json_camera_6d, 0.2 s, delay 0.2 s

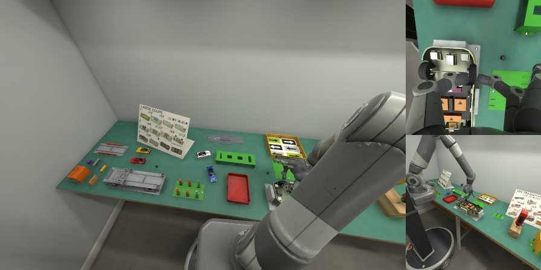R 452 258 751, -21 67 71, 14 -70 70, 16, tips 0 -21 158, 30 124 157, 0 18 160, -30 124 158. Base. Camera 812, 0 -70 -71
{"arm": {"position": [0.452, 0.258, 0.751], "rotation": [-0.968, -0.247, -0.050, 0.141, -0.697, 0.703], "gripper": 0.016, "thumb": [0.000, -0.021, 0.158], "index": [0.030, 0.124, 0.157], "middle": [0.000, 0.018, 0.160], "ring": [-0.030, 0.124, 0.158]}, "base": [0.000, 0.000, 0.000]}

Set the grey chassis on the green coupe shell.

{"arm": {"position": [0.444, 0.235, 0.746], "rotation": [-0.952, -0.306, 0.021, 0.236, -0.686, 0.689], "gripper": 0.032, "thumb": [0.000, -0.031, 0.158], "index": [0.030, 0.125, 0.157], "middle": [0.000, 0.028, 0.160], "ring": [-0.030, 0.124, 0.157]}, "base": [0.000, 0.000, 0.000]}
